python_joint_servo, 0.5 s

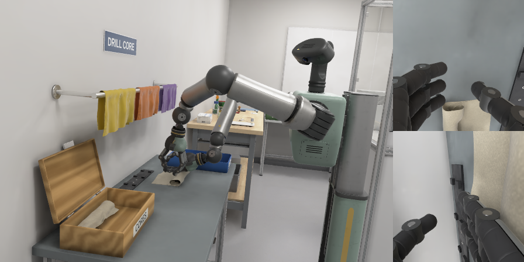R joints 102 18 -147 105 -10 -67 -28, 684 -134 53, 93 1 -37, -36 -1 -93, 30, tips 0 -36 142, 23 9 155, 0 12 156, -23 9 156. L joints 113 17 -120 89 -65 15 -18, 607 102 116, 13 0 -99, 99 2 13, 31, tips 0 25 145, 23 -23 147, 0 -23 146, -23 -23 146. Torso joints 697. Base. Camera 209 1459 534, 21 -96 -17, -97 -23 7
right.servo_j([1.780, 0.321, -2.561, 1.837, -0.182, -1.175, -0.488])
right.gripper.move(0.030)
right.move_thumb(0.000, -0.036, 0.142)
right.move_index(0.023, 0.009, 0.155)
right.move_middle(0.000, 0.012, 0.156)
right.move_ring(-0.023, 0.009, 0.156)
left.servo_j([1.967, 0.304, -2.097, 1.547, -1.133, 0.261, -0.320])
left.gripper.move(0.031)
left.move_thumb(0.000, 0.025, 0.145)
left.move_index(0.023, -0.023, 0.147)
left.move_middle(0.000, -0.023, 0.146)
left.move_ring(-0.023, -0.023, 0.146)
torso.move(0.697)
base.move(0.000, 0.000, 0.000)

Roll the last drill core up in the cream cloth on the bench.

right.servo_j([1.759, 0.314, -2.581, 1.773, -0.082, -1.147, -0.569])
right.gripper.move(0.033)
right.move_middle(0.000, 0.016, 0.157)
left.move_middle(0.000, -0.024, 0.146)
left.move_ring(-0.023, -0.024, 0.147)
